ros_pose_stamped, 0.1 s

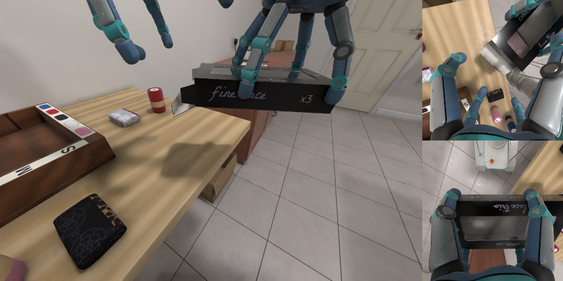R 379 -78 159, -1 5 -100, 70 71 3, 126, tips 0 -72 122, 71 0 123, 0 73 122, -73 0 122. L 377 88 202, 1 -27 -96, 0 -96 27, 106, tips 0 98 105, 63 0 123, 0 -22 123, -63 0 123. Base. Camera 162 5 216, 78 3 -62, 4 -100 0
right_pose: {position: {x: 0.3789, y: -0.0782, z: 0.1588}, orientation: {x: -0.377, y: -0.926, z: -0.022, w: 0.017}}
right_gripper: {position: 0.1261}
right_thumb: {thumb_x: 0.0000, thumb_y: -0.0723, thumb_z: 0.1222}
right_index: {index_x: 0.0714, index_y: 0.0000, index_z: 0.1228}
right_middle: {middle_x: 0.0000, middle_y: 0.0732, middle_z: 0.1218}
right_ring: {ring_x: -0.0731, ring_y: 0.0000, ring_z: 0.1219}
left_pose: {position: {x: 0.3765, y: 0.0881, z: 0.2017}, orientation: {x: 0.991, y: 0.000, z: 0.005, w: 0.137}}
left_gripper: {position: 0.1062}
left_thumb: {thumb_x: 0.0000, thumb_y: 0.0979, thumb_z: 0.1054}
left_index: {index_x: 0.0632, index_y: 0.0000, index_z: 0.1233}
left_middle: {middle_x: 0.0000, middle_y: -0.0216, middle_z: 0.1230}
left_ring: {ring_x: -0.0626, ring_y: 0.0000, ring_z: 0.1232}
base: {forward: 0.0000, left: 0.0000, turn_left: 0.000}

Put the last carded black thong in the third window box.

right_pose: {position: {x: 0.3791, y: -0.0808, z: 0.1589}, orientation: {x: -0.378, y: -0.925, z: -0.024, w: 0.017}}
right_gripper: {position: 0.1175}
right_thumb: {thumb_x: -0.0010, thumb_y: -0.0584, thumb_z: 0.1262}
right_index: {index_x: 0.0503, index_y: -0.0010, index_z: 0.1278}
right_middle: {middle_x: -0.0040, middle_y: 0.0482, middle_z: 0.1278}
right_ring: {ring_x: -0.0551, ring_y: 0.0000, ring_z: 0.1269}
left_pose: {position: {x: 0.3765, y: 0.0859, z: 0.2015}, orientation: {x: 0.991, y: 0.000, z: 0.005, w: 0.137}}
left_thumb: {thumb_x: 0.0000, thumb_y: 0.0980, thumb_z: 0.1053}
left_index: {index_x: 0.0632, index_y: 0.0000, index_z: 0.1234}
left_middle: {middle_x: 0.0000, middle_y: -0.0213, middle_z: 0.1229}
left_ring: {ring_x: -0.0629, ring_y: 0.0000, ring_z: 0.1231}
base: {forward: 0.0000, left: -0.0028, turn_left: 0.073}
